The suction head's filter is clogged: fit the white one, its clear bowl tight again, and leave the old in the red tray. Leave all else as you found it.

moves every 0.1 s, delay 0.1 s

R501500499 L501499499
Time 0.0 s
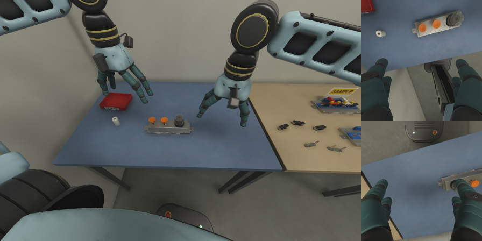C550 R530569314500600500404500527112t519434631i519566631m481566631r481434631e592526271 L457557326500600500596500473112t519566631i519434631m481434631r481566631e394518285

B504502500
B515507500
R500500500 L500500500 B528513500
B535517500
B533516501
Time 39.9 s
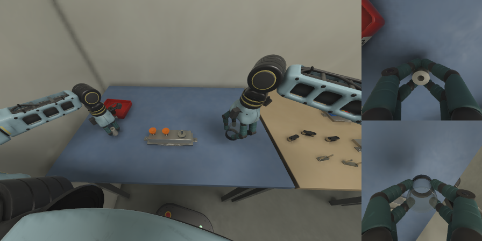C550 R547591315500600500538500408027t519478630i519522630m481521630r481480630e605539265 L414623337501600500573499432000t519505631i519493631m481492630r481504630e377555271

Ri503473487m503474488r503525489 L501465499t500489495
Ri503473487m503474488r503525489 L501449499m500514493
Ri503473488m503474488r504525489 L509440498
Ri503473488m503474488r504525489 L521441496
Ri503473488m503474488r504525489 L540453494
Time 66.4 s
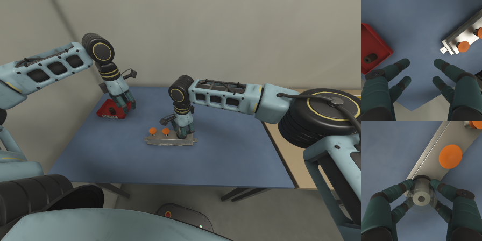C550 R499611328500600500454500589026t519480630i519522631m481520630r481480630e562544287 L439588345501600500573499432040t519528631i519472631m481472631r481528631e387543289

R499499499500575500500e496493499
R500499499500575500500
R500499499500575500500
R500499499500575500500e496492499
R500499500500575500500
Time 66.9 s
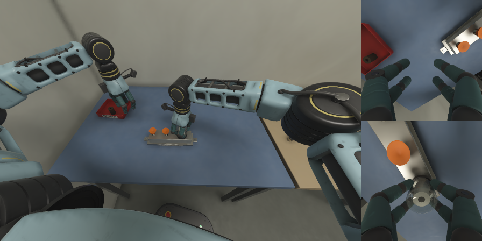C550 R499611328500600500555500583026t519480630i519522631m481520630r481480630e562540286 L439588345501600500573499432040t519528631i519472631m481472631r481528631e387543289

R500499500500572500500t499517493i501473488m501474488r501526488
R500499500500564500500t500505499i500492498m500492498r500508498
R500499500500550500500t500499500i500501500m500501500r500499500e496494499
R500499500500528500500t500497500i500503500m500503500r500497500
R501499499501505500500t500495500i500504500m500505500r500494500
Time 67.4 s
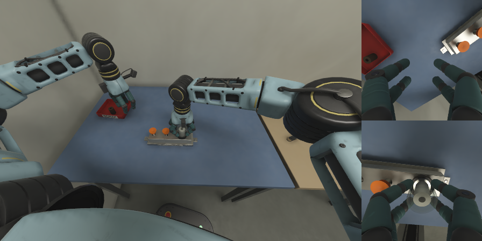C550 R499611328500600499600500498030t519478630i519524631m481523631r481478631e560537286 L439588345501600500573499432040t519528631i519472631m481472631r481528631e387543289

R501499499500481500500t500490500i500508500m500509500r500490500
R501499499500463500500i500509500m500510500r500491500
R501500499500447500500t499495501i500505500m500506500r500495500
R501500499500437500500m500502500e501508501
R501500498500430501500
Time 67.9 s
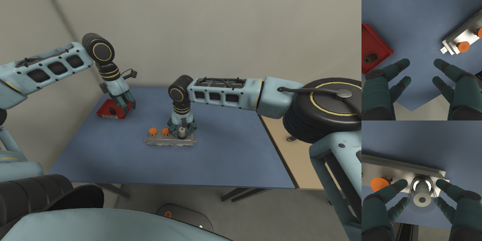C550 R499611328500600500594500535049t519468631i519533631m481533631r481468631e561539286 L439588344501600500573499432040t519528631i519472631m481472631r481528631e387543289

R501499498500428500500i500499500m500499500
R501499498500427500500e501507501
R500499499500427500500
R500500499500426501500e500506501
R500500499500426501500
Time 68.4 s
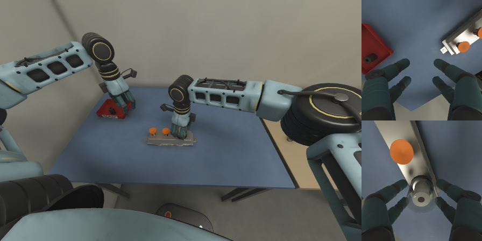C550 R499611328500600500520500598048t518468631i519532631m481532631r481468631e562542286 L439588344501600500573499432040t519528631i519472631m481472631r481528631e387543289

R501499499500426500500
R501499498500427500500e500506501
R501499499500427500500
R501499499500427500500t500505500i500495500m500495500r500505500
R501500499500427500500e498504501
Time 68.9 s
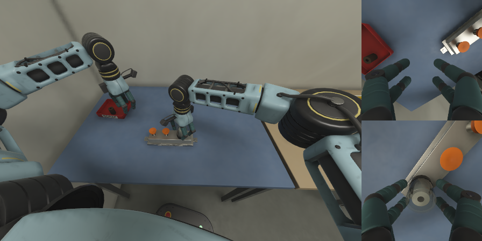C550 R499611328500600500433500574048t518468631i519532631m481532631r481468631e563544287 L439588344501600500573499432040t519528631i519472631m481472631r481528631e387543289

R501500499500429500500t500505500i500495500m500495500
R501500498500438500500t500505500i500495500m500495500r500505500
R500499498500450500500t500505500i500495500m500495500r500505500
R501499498500468500500t500503500i500495500m500495500r500505500
Rt500499500i500495500m500495500r500505500
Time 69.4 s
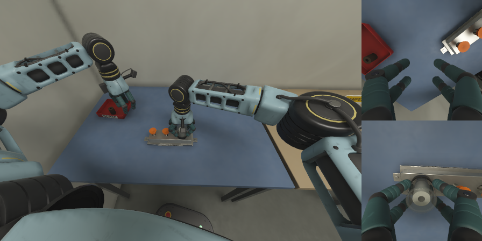C550 R499611328500600500401500490033t518475631i519525631m481525631r481475631e563546287 L439588344501600500573499432040t519528631i519472631m481472631r481528631e387543289

Ri500495500m500501500r500499500
Rt500508497i500490497m500490497r500510497
Rt500519493i500476490m500475490r500525490
R501500499t500525490i500468484m500467484r500533484
R500499499500508500500t500519493i500473488m500473489r500527489
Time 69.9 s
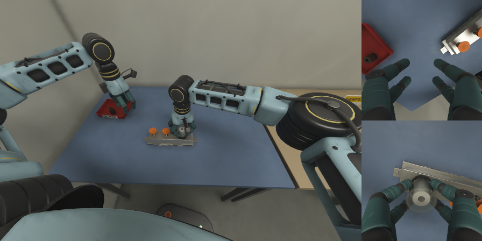C550 R499611328500600500403500476027t519478630i519521631m481521630r481478630e563546287 L439588344501600500573499432040t519528631i519472631m481472631r481528631e387543289

R500499499500519500500i500473488
R500499499500535500500i500472487m500473488r500527488e497497500
R500499499500549500500t499519493
R500499499500559500500i500471486m500472487r500528487
R500499499500564500500t499522491i500468483m500468484r500532484e497495500
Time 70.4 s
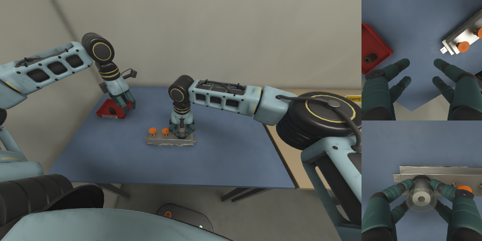C550 R499611328500600500400500507026t519479630i519521631m481521630r481479630e563546287 L439588344501600500573499432040t519528631i519472631m481472631r481528631e387543289

R500499499500566500500t499524490i500465481m500465482r500535482
R500499499501566500500i500464480m500465481r500536481
R500499499500566500500e497495500
R500499499500566500500t499525490
R500499499500567500500
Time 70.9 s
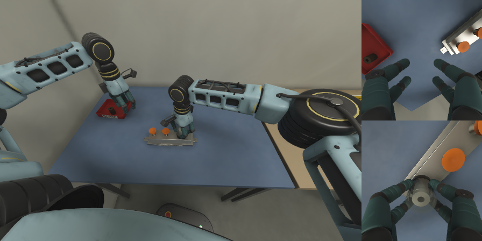C550 R499611328500600500445500583025t519479630i519520630m481520630r481479630e562544287 L439588344501600500573499432040t519528631i519472631m481472631r481528631e387543289

R500499498500567500500e496494500
R500499499500562500500
R500499499500555500500
R500499499500546500500
R500499499500538500500
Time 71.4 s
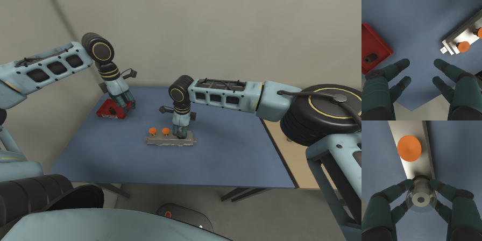C550 R499611328500600499531501595025t519479630i519520630m481520630r481479630e562541286 L439588344501600500573499432040t519528631i519472631m481472631r481528631e387543289

R500499499500530500500
R500499499501523500500
R499499499501518500500e497497500
R499499499500516500500
R499499499500516500500
